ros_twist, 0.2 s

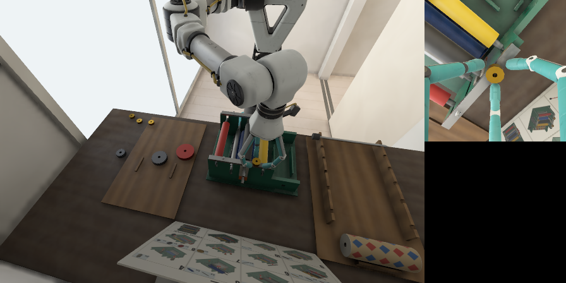R 664 2 147, 0 0 -100, 99 16 0, 34, tips 0 -24 200, 21 12 199, -20 11 199. Base. Camera 1005 -40 644, -61 -17 -77, -22 97 -4

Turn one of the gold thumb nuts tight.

twist: {linear: {x: 0.000, y: 0.000, z: 0.000}, angular: {x: 0.00, y: 0.00, z: 0.00}}
gripper: {position: 0.034}
thumb: {thumb_x: 0.000, thumb_y: 0.000, thumb_z: 0.000}
index: {index_x: 0.000, index_y: 0.000, index_z: 0.000}
middle: {middle_x: 0.000, middle_y: 0.000, middle_z: 0.000}
cmd_vel: {linear: {x: 0.000, y: 0.000}, angular: {z: 0.00}}
